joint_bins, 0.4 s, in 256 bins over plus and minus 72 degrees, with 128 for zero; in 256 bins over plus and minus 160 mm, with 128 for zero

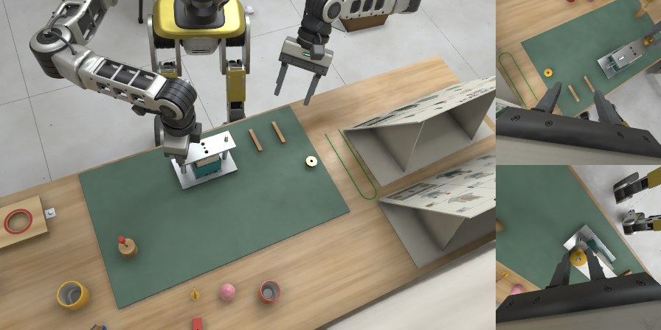R joints 95 22 -83 81 -87 99 162, 494 -80 123, 0 0 -100, -98 22 0, 29. L joints 104 67 -79 132 -90 80 42, 394 187 189, 46 -23 -86, -43 -90 1, 62. Torso joints 325. Base. Camera 949 -64 959, -44 14 -89, 12 99 10

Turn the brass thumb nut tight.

128 128 128 128 128 128 130 1 128 128 128 128 128 128 128 143 128 128 128 128
